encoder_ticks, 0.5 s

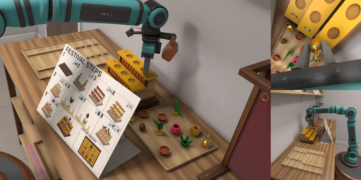R joints -13 12 86 -1 81 34, 764 164 949, 0 -1 -100, 35 94 -1, 28. Base. Camera 457 -769 1543, 23 78 -59, 97 -21 10
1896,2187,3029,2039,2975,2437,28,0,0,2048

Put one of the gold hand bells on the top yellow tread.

1779,2207,3002,2042,2982,2553,0,0,0,2048
